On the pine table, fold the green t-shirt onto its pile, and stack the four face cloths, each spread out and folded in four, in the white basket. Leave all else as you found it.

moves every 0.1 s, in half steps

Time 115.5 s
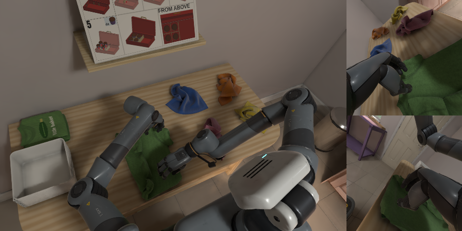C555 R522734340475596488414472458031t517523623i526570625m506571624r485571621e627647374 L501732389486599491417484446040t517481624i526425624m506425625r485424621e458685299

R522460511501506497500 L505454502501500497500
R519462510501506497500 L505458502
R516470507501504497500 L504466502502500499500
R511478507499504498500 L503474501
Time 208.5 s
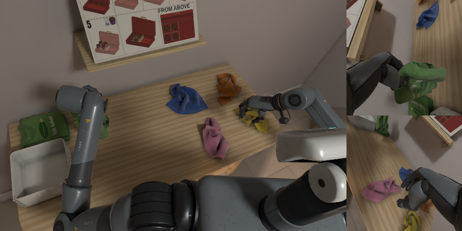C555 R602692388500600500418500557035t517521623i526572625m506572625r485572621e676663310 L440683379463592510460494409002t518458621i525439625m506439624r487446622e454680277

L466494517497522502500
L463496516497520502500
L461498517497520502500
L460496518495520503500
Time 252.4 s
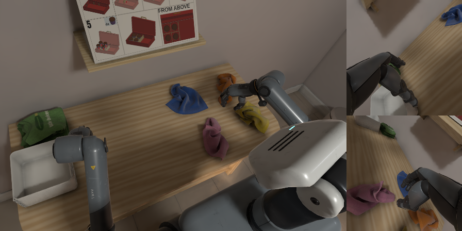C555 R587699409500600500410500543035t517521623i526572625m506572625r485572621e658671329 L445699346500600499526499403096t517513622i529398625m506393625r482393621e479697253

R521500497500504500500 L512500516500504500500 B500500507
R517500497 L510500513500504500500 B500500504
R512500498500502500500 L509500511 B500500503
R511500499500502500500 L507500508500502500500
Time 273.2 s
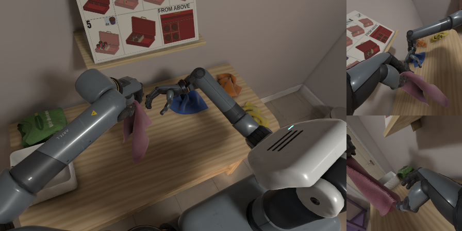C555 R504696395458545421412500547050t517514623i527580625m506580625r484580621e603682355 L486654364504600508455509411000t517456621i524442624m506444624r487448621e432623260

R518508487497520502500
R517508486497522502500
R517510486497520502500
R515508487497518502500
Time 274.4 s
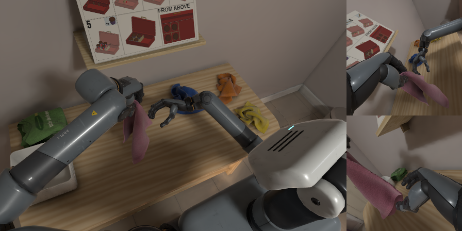C555 R505702385440542432425500566050t517514623i527580625m506580625r484580621e615692338 L486654364504600508454509411000t517456621i524442624m506444624r487448621e432623260

R476512474
R476512477500502500500
R478510481
R480508481
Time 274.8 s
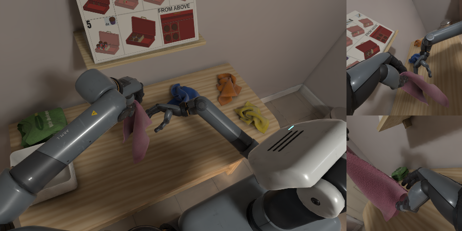C555 R500705380439542433426500567050t517514623i527580625m506580625r484580621e613694335 L486654364504600508455509411000t517456621i524442624m506444624r487448621e432623260

R488506486
R491504492
R495502496
hold
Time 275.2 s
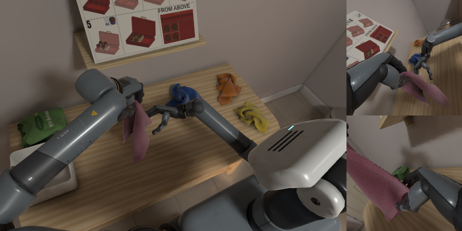C555 R498706379439542433426500567050t517514623i527580625m506580625r484580621e612694335 L486654364504600508455509411000t517456621i524442624m506444624r487448621e432623260

hold
Rt500501500i500499500m500499500r500499500
hold
Rt500503500i500497500m500497500r500497500
Rt500504500m500498500r500497500
Rt501512499i500493499m500496499
Rt500502500i500498500m500499500
Rt500508499i500494499m500496499r500495500
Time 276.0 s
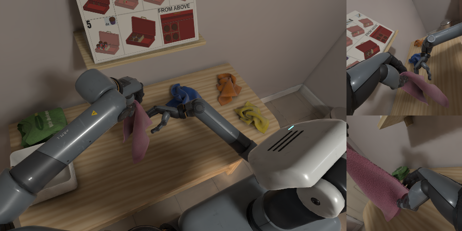C555 R498706379439542433426500567037t517522623i526574624m506576624r485577621e612694334 L486654364504600508455509411000t517456621i524442624m506444624r487448621e432623260

Rt500499500i500499500m500498500r500498500
Rt500503500i500498500r500496500
Rt501512498i499493499m500496499
Rt500502500i500497500m500496500r500496500
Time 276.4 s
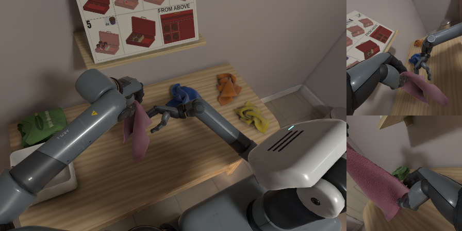C555 R499706379439542433426500567030t517525623i526571624m506573624r485573621e612694334 L486654364504600508455509411000t517456621i524442624m506444624r487448621e432623260

Rt500501501i500497501m500496501r500495500
Ri500500501m500497501
Rt500501500i500499500m500499500
Rt501511497i499493498m500497498r500495500
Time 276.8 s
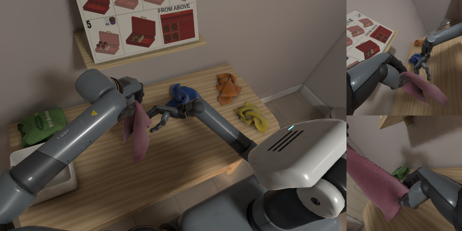C555 R499706379439542433426500567026t517526624i525568625m506569625r486568621e612694334 L486654364504600508455509411000t517456621i524442624m506444624r487448621e432623260

Rt500504500i500495500m500495500
hold
hold
Rt500505499i500496499m500499499r500495500
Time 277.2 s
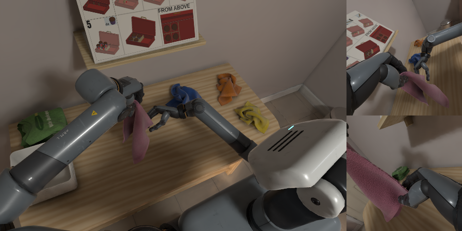C555 R499706379439542433426500567017t517531623i525563625m506565625r486564621e612694334 L486654364504600508455509411000t517456621i524442624m506444624r487448621e432623260

Rt501516495i499490497m500496498r500495500
Rt500501500i500498500m500497500r500498500
Rt499498502i500500501m500497501r500499500
Rm500497501
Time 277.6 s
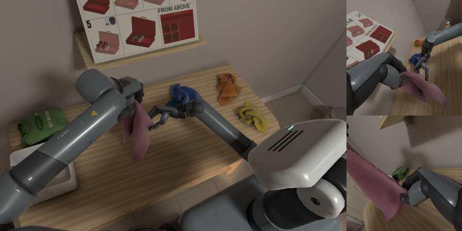C555 R498706379439542433426500567008t517536623i525559624m506561624r486560621e612694334 L486654364504600508455509411000t517456621i524442624m506444624r487448621e432623260

Rt501508497i500495498m500498499r500496500
Rt502521493i499488496m500494498r501494500
Rt500502500i500498500m500497500r500497500
Rt501507498i500497499m500498500r500498500
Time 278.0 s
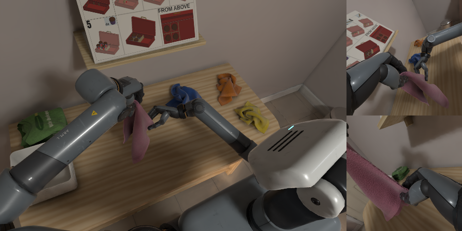C555 R498706379439542433426500567000t517541622i524557624m506558624r487555621e612694334 L486654364504600508455509411000t517456621i524442624m506444624r487448621e432623260

Rt503519492i499489496m500495498r500498500
Rt505529485i499482492m500491496
Rt505530484m500491496
Ri498481492r500499500
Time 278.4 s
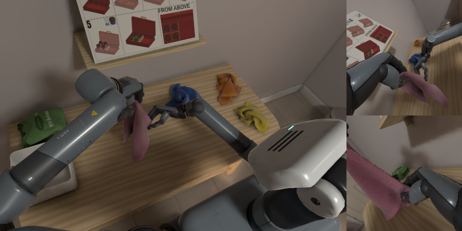C555 R498706379439542433426500567000t516543621i524557624m506556624r487554621e612694334 L486654364504600508455509411000t517456621i524442624m506444624r487448621e432623260

hold
Rm500491496r500499500
Rt506529484i498480491r500499500
hold
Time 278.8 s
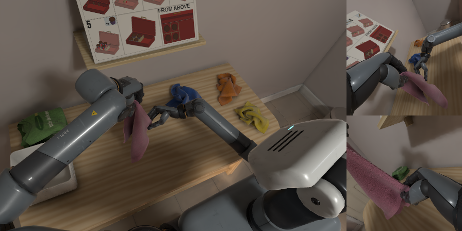C555 R498706379439542433426500567000t516544621i524557624m506556624r487553621e612694334 L486654364504600508455509411000t517456621i524442624m506444624r487448621e432623260

Rm500490496r500499500
hold
hold
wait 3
R506494499503502498500 L497502495500496500500
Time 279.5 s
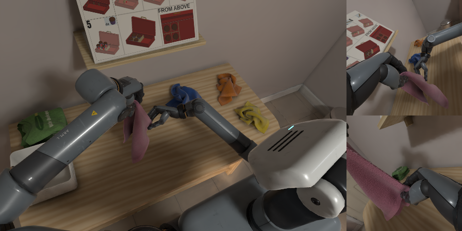C555 R498706379439542433426500567000t516544621i524556624m506556624r487552621e612694334 L486654364504600508455509411000t517456621i524442624m506444624r487448621e432623260

R512486498508504493500 L495504491500492500500
R516480496510506490500 L493506488500488500500
R520476495514506488500 L490508487498484501500
R523474496515506487500 L490510487498482501500
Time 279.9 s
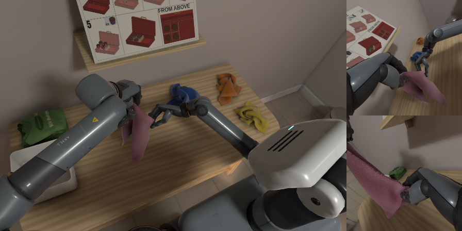C555 R502702378440551439429500570000t516544621i524556624m506556624r487552621e617694334 L484655362503600507462508408000t517456621i524442624m506444624r487448621e431623257

R523474496514506485500 L488512486498482501500
R525472495516506484500 L488512484498482501500e502488478
R527470494518506483500 L488512484498480501500
R524470493515506482500 L490512483498480501500
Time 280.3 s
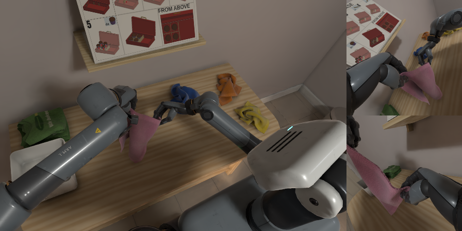C555 R507696378444565449432499573000t516544621i524556624m506556624r487552621e622693335 L481658359501600507476507403000t517456621i524443624m506444624r487448621e432621253

R523472492515508482500 L490514483498478501500
R520474491517508481500 L489514485498480501500
R517478490515506482500 L491514484497480499500
R515480489515506482500 L494516485497480499500
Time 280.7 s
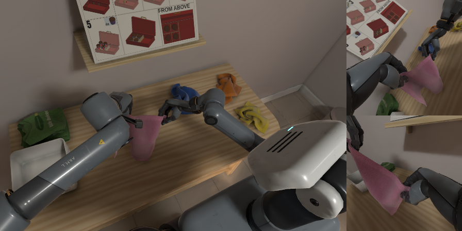C555 R512691376451578460436500577000t516544621i524556624m506556624r487552621e624691337 L479661355500600505491505401000t517456621i524443624m506444624r487448621e432620249

R515482489515506482500 L494518485498482501500
R513480490513506483500 L494518485498482501500e496534493
R511482487512506481500e493492516 L499518487498484501500e499600510
R511486487514506480500e489494520 L499520487498482501500e515674526
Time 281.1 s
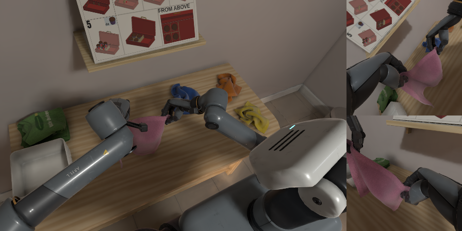C555 R515687374460587471440499580000t516544621i524556624m506556624r487552621e624689340 L479665352499600504504504400000t516456621i524443624m506444624r487448621e431630249

R510486485514506480500e489492525 L492522486498478501500e545714534
R511484487513508479500 L488524484497476499500e576706537
R512484484515508478500t506529484 L491526480497476499500e593668535
R513484483515508478500 L495526480496476500500e589624528
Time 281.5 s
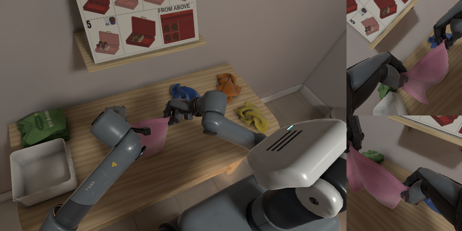C555 R518684371473595483445500583000t515544621i524556624m506556624r487552621e621686345 L477670348500600503521503402000t516456621i524443624m506444624r487448621e445671255

R513484486515508478500 L498524480497478502500e578588520
R511484487513508479500r500499500 L497524483497480502500e563562510
R508488486511506480500 L498524485498482501500e550546504
R507490489511506482500 L500522488498484501500e538532499
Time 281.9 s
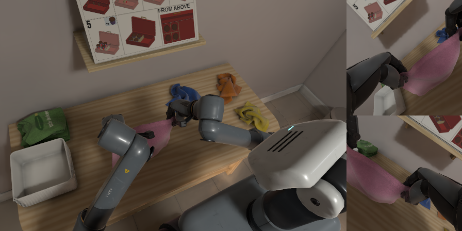C555 R521681369488599494450499587000t515544621i524556624m506556624r487551621e616683352 L476675344500600501536501407000t516456621i524443624m506444624r487448621e460686257

R507490489509506483500 L500518488498484501500e529520498
R507490489507504487500 L499514489497486499500e518512495
R505494493505502488500 L500512491497490499500e510508494
R502496496504502491500 L500508496498494501500
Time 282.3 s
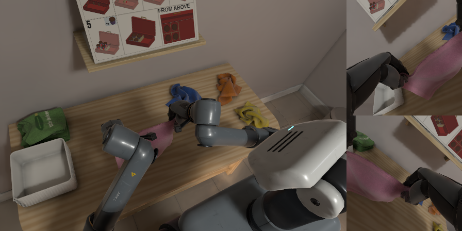C555 R523679367498600500453499588000t515544621i524556624m506556624r487551621e611681355 L476678342500600500546500411000t516456621i524443624m506444624r487448621e464690256

R502498499
L500500500
hold
hold
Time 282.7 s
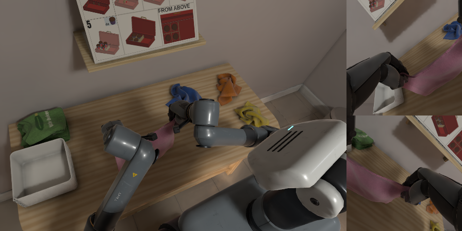C555 R523679367500600500453499588000t515544621i524556624m506556624r487551621e610680356 L476679342499600500546500411000t516456621i524443624m506444624r487448621e464690256

R499504503 L499504503
R497510506 L497510506
R494516510 L494516510502500499500
R494518510 L493518511
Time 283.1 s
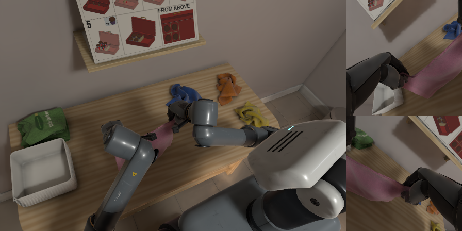C555 R522681368500600500453500588000t515544621i524556624m506556624r487551621e611681355 L475681343500600500546500411000t516456621i524443624m506444624r487448621e465690255

R493520513 L491520512
R493522516 L492522514
R491522517 L493524516
R491524517 L491526517
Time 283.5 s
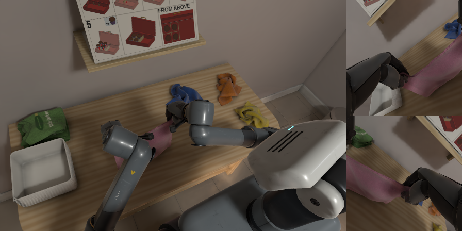C555 R521686371500600500453500588000t515544621i524556624m506556624r487551621e612681355 L473686346500600500546500411000t516456621i524443624m506444624r487448621e465690254

R489526518 L489526520
R489528520 L488528523
R487532526 L487530526
R484534529 L486534528
